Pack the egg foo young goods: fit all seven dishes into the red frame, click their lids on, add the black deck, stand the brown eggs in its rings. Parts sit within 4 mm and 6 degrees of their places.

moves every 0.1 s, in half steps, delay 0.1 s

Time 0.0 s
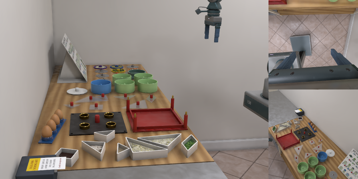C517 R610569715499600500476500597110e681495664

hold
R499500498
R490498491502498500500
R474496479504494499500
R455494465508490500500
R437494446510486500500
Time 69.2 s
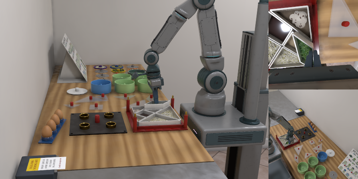C517 R534638646513599503483500599003e580511639

R499508498
R500510498
R500510498
R498510500
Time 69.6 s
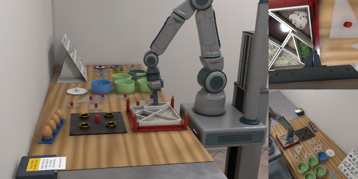C517 R534640645513599503483500599003e578511639

R500508500
R500508500
R500510500
R500510500
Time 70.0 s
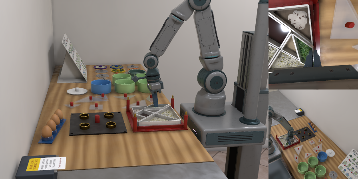C517 R534642645513599503483500599003e576512638

R500508500
hold
R500502502
hold
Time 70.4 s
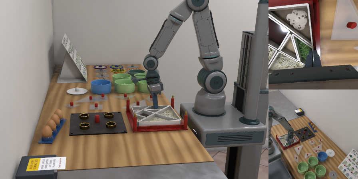C517 R534643645513599502483500599003e574512638

hold
R500500500
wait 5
R500500500500500500513
hold
hold
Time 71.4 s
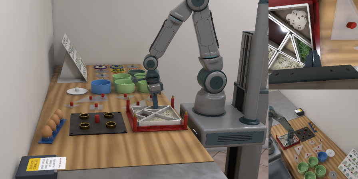C517 R534643645513599502483500599016e574512638

hold
R500494500
R500486500
R499468504500500500512
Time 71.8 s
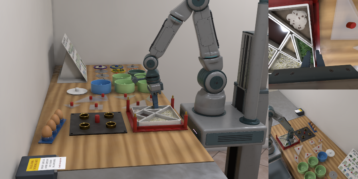C517 R534642645513599503483500599016e576512638

R494448507500498500500
R485448521500492502500
R469466544499486504500
R451486569499480504500
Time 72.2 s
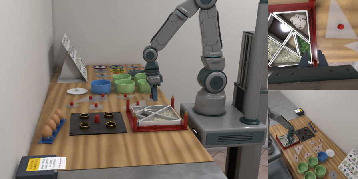C517 R530632650511599503478500597028e583510641

R439496586499474506500
R432500595499470506500
R432500597499468506500
R430500596496468507500
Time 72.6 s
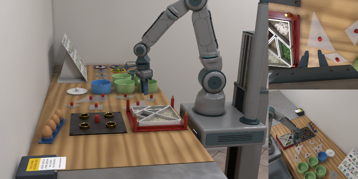C517 R516632670507600503457500590028e571513644

R429500598496468507500
R431502599498468508500
R433506593499470506500
R442518581497474505500
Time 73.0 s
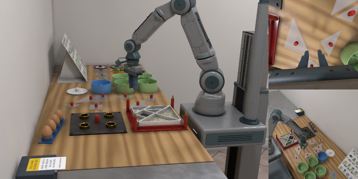C517 R503632689502600502439500579028e561517650

R454538563497480505500
R470544540499486504500
R485536519
R495522505500498502500
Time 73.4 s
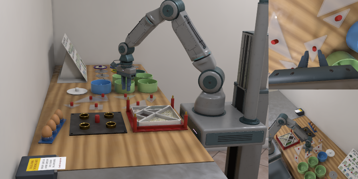C517 R494640701500600500429500570028e549526661

hold
R500502500
hold
hold
R500508500
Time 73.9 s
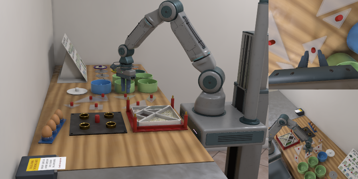C517 R494641702499600500429499570028e549526662

R500516500502500499500
R500524500
R500526500
R500520502
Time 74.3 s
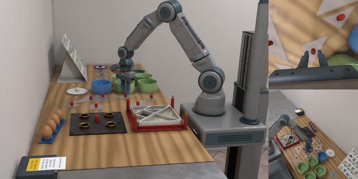C517 R494645702500600501429499570028e546528662

R500514500
hold
R500502500500500500472
hold
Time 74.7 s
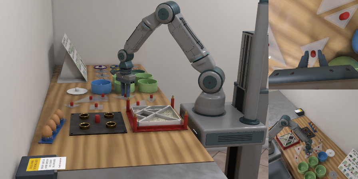C517 R494648702500600501429499570028e545529663

hold
hold
R500498500
R500490500
R500476498500502500500
